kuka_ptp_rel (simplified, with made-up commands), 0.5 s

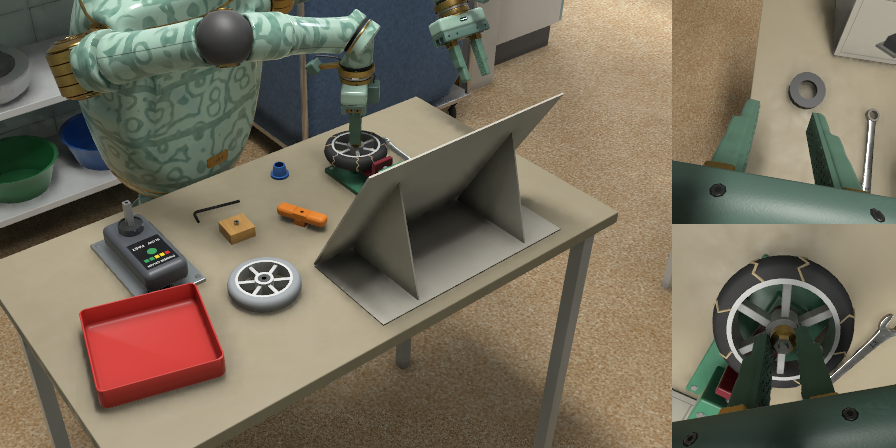R joints 125 -12 -109 81 141 -85 76, 431 127 911, 0 0 -100, -58 82 0, 20. L joints 88 86 -65 119 -118 74 -3, 532 383 976, 59 -18 -79, -30 -95 -1, 40. Torso joints 218. Camera 1387 -1023 1799, -53 60 -60, 76 65 -1

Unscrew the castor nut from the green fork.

R: PTP_REL {A1 -1.21, A2 0.21, A3 0.60, A4 -0.35, A5 -0.72, A6 -0.90, A7 36.28}
L: PTP_REL {A1 -0.30, A2 -0.18, A3 -0.24, A4 -0.25, A5 -0.10, A6 -0.37, A7 0.06}
SET_torso({t1 2.1})
